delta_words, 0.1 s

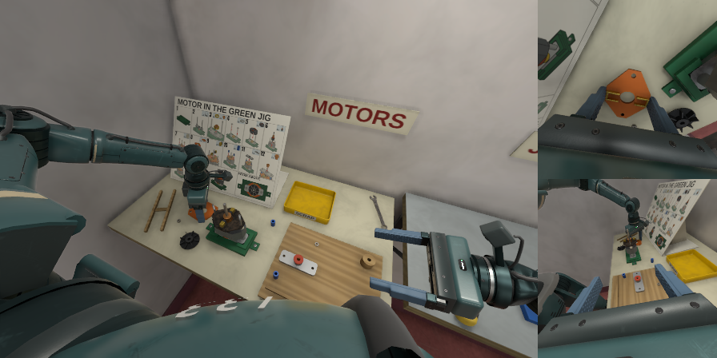R 199 357 169, -87 31 39, 42 0 91, 92. L -217 541 419, -11 99 -1, 10 0 -99, 71. Base. Head 24 44. Camera 554, 0 69 72, 100 0 0

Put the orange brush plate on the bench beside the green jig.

R left 28 down 10 away 16 tipaway 0 L right 0 tipaway 0 open 12 B500500500 E500500
